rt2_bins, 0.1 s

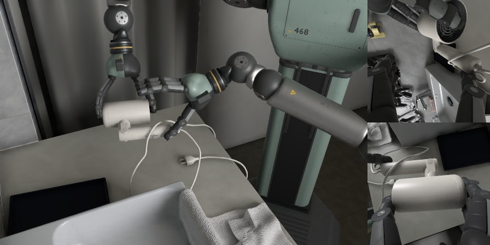R 389 -446 160, 46 26 -85, 50 -87 1, 125, tips 0 -70 145, 23 68 146, 0 72 146, -23 68 146. L 424 -340 208, 58 -72 -38, -7 42 -90, 126, tips 0 76 145, 23 -74 147, 0 -74 147, -23 -74 147. Camera 1114 -13 798, -73 -27 -63, -36 93 1

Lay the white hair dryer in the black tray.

0 128 128 128 128 128 128 33 128 128 128 128 128 128 128 128 128 128 128 128 128 128 128 128 128 128 0 128 128 128 128 128 128 128 128 128 128 128 128
